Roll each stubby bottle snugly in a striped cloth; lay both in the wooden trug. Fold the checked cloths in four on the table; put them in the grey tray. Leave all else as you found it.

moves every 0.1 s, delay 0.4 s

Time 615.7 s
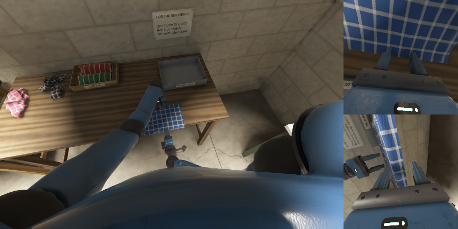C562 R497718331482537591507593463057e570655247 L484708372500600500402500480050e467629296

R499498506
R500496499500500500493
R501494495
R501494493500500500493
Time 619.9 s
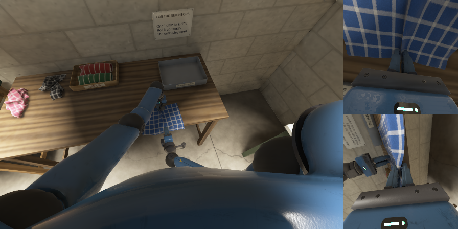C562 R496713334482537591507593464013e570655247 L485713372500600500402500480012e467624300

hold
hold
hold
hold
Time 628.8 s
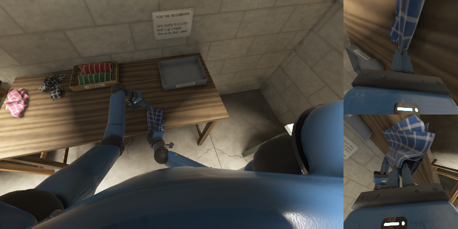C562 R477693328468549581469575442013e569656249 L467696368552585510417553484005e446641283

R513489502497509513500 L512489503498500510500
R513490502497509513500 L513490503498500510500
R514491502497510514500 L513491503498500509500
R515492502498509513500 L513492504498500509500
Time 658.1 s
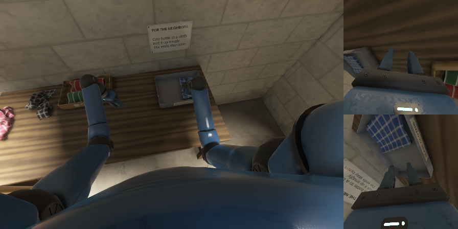C562 R526673385484582554476550417035e552653280 L425682360526596505407524528039e434640282

R478492483495512506500 L500487505504516506500
R478492484495512506500 L500487505505516506500
R478492484496513506500 L500488504505516507500
R478491483496513506500 L500488504504516507500
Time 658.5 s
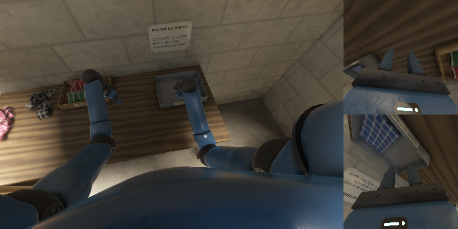C562 R516669377487584552455542421035e549653278 L425676362517598506415511552039e436639283

R478491483496513506500 L500487505504516507500
R478492483496513506500 L500487505505516507497
R478492483495513506500 L500487505505515506500
R478492483495513506500 L500487505504515506500
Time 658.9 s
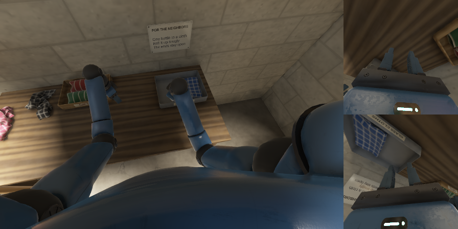C562 R506666370489587549437532429035e545652278 L425671364509599510431499572039e438639284

R477492484496513506500 L500487506504516507500
R478492484496512506500 L500488505504516507500
R480493485496511505500 L500488505504514506500
R483493487497510504500 L500490504504512505500
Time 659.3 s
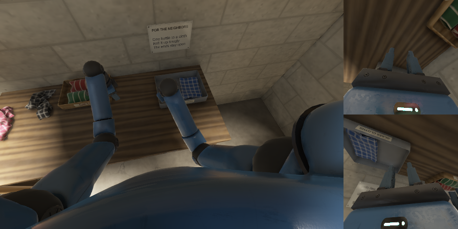C562 R496662362491589545421521442035e540651279 L425665366502599516451487586036e439639285

R488495490498507503500 L501492502503509503500
R493497494498504502500 L501496501501505502500
hold
hold
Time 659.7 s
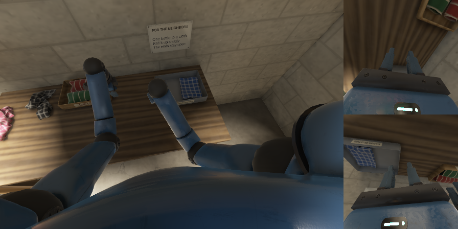C562 R487659355492591542410512457035e535650280 L424659369496598522473478594036e441638286

R500500500 L500499500500500500500
hold
hold
B501503500
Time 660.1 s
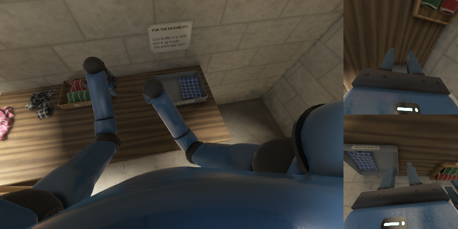C562 R484658353492591540408509462035e533649280 L425658369495597524480476595036e441639286

B501508500
B502513499
B502519499
B503525500
B503530500
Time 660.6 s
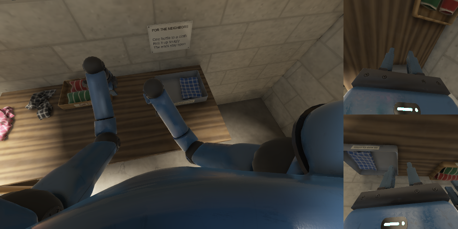C562 R484658353492591540408509462035e533649281 L424658369495597524481476595036e441639286

B504534499
B505538498
B505542498
B505547499
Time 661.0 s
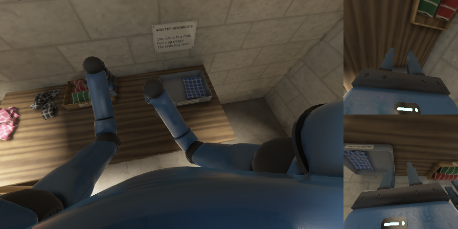C562 R484658353492591540408509462035e534649280 L424658369495597524481476595036e442639286

B506551499
B507554498
B507557498
B507560498
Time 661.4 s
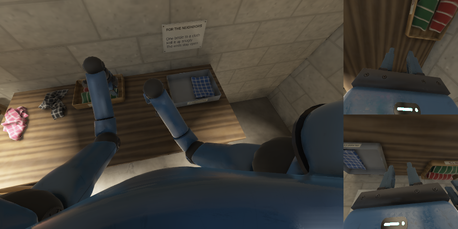C562 R484658353492591540408509462035e535649281 L424658369495597524481476595036e443638286

B507562498
B507564498
B507565498
B508565498
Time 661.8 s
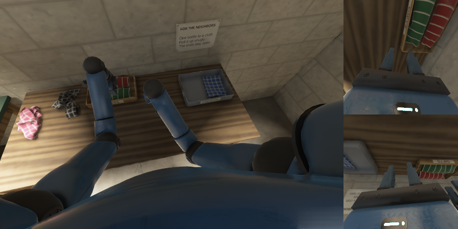C562 R484658353492591540408509462035e536649281 L425658369495597524481476595036e444639286

B508566498
B508566498
B507566498
B507565498
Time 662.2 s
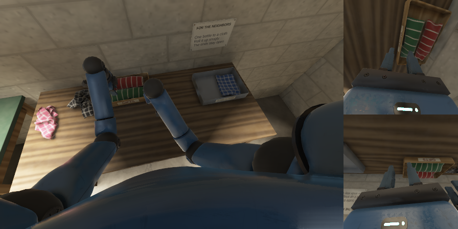C562 R484658353492591540408509462035e537649281 L425658369495597524481476595036e445639286

B507563498
B507561498
B507559499
B507557499
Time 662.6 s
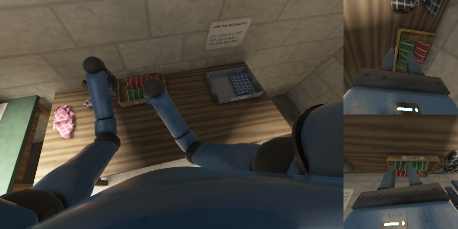C562 R484658353492591540408509462035e537649281 L425658369495597524481476595036e445638286

B506553498
B506550498
B505546499
B505542499
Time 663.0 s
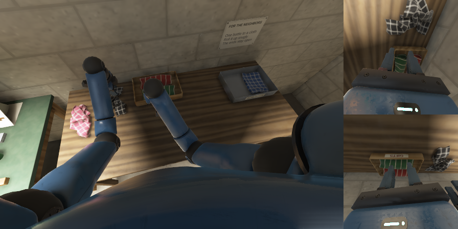C562 R484658353492591540408509462035e536649281 L425658369495597524480476595036e444639286

B504537499
B504533499
B503528499
B503523499
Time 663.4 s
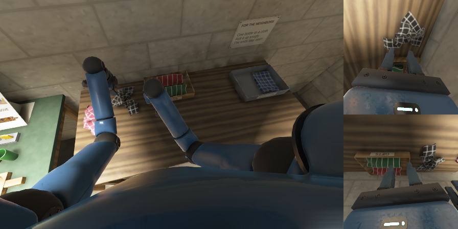C562 R484658353492591540408509462035e536649281 L425658369495597524480476595036e444638286

B502518499
B501513500
B501507500
hold
